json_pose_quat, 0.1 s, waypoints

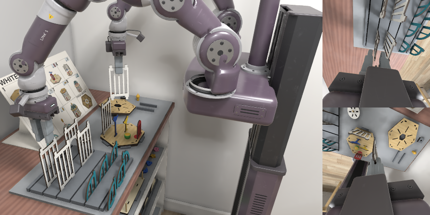R 442 -80 265, 0 -1 -100, 49 -87 1, 3. L 504 314 184, -4 -1 -100, -100 0 4, 20. Base. Camera 29 847 625, 22 -86 -46, -96 -27 4
{"right": {"position": [0.442, -0.080, 0.265], "rotation": [0.004, 0.967, 0.255, 0.000], "gripper": 0.003}, "left": {"position": [0.504, 0.314, 0.184], "rotation": [0.017, 0.707, -0.707, -0.012], "gripper": 0.020}, "base": [0.000, 0.000, 0.000]}

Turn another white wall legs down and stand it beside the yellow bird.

{"right": {"position": [0.441, -0.081, 0.206], "rotation": [0.001, 0.969, 0.245, 0.043], "gripper": 0.000}, "left": {"position": [0.503, 0.313, 0.180], "rotation": [0.011, 0.708, -0.706, -0.010]}, "base": [0.001, -0.001, 0.000]}
